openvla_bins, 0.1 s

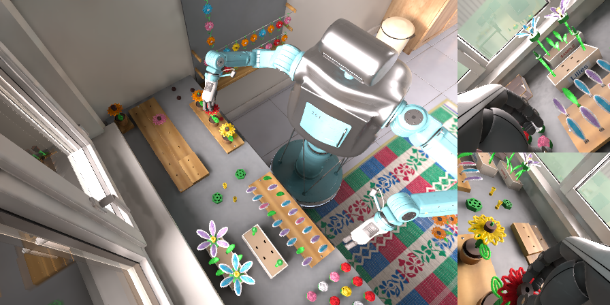R -82 -220 1351, 3 47 88, -43 80 -41, 15, tips 15 32 124, 24 62 125, 6 62 125. L 440 303 1006, 3 47 88, 79 -55 26, 28, tips 15 -25 124, 24 -68 126, 6 -68 125. Base. Camera 1248, -3 -47 -88

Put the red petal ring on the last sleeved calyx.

128 128 128 128 128 128 1 128 128 128 128 128 128 128 128 128 128 128 128 128 128 128 73 128 128 128 128 128 128 128 128 128 128 128 128
